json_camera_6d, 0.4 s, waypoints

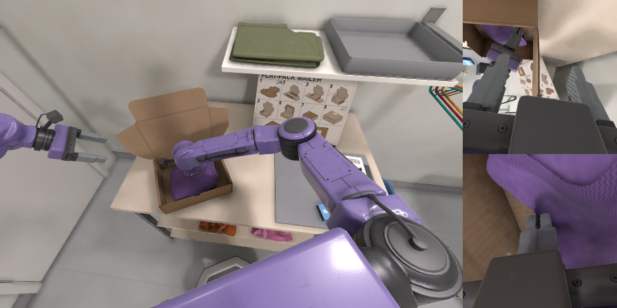R -171 59 777, -13 26 96, 25 94 -22, 3. L -434 -16 606, 65 19 73, -30 -83 48, 70. Base. Head -20 54. Camera 1471, 0 -59 -81
{"right": {"position": [-0.171, 0.059, 0.777], "rotation": [0.960, -0.208, 0.187, 0.248, 0.942, -0.225], "gripper": 0.003}, "left": {"position": [-0.434, -0.016, 0.606], "rotation": [-0.696, 0.528, 0.487, -0.296, -0.829, 0.475], "gripper": 0.070}, "base": [0.000, 0.000, 0.000], "head": [-0.348, 0.941]}

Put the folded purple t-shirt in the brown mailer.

{"right": {"position": [-0.171, 0.060, 0.777], "rotation": [0.960, -0.209, 0.187, 0.249, 0.942, -0.226], "gripper": 0.038}, "left": {"position": [-0.434, -0.016, 0.606], "rotation": [-0.696, 0.528, 0.487, -0.296, -0.828, 0.475], "gripper": 0.070}, "base": [0.000, 0.000, 0.000], "head": [-0.350, 0.940]}
